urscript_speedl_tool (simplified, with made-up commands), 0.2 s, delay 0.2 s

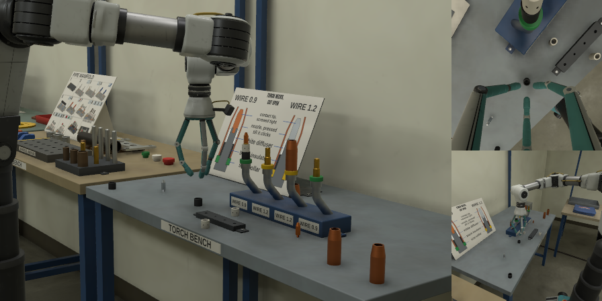R -68 390 1952, 0 100 0, -70 0 -71, 32, tips 0 -22 199, 19 11 200, -19 11 200. Base. Camera 482, 0 17 99, 100 -1 0

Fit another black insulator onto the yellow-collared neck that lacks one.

speedl(in_tool([-0.001, 0.001, 0.043, 0.00, 0.00, 0.00]), a=5)
rq_move(208)
set_thumb([0.000, 0.000, 0.000])
set_index([0.000, 0.000, 0.000])
set_middle([0.000, 0.000, 0.000])
set_base([0.000, 0.000, 0.00])
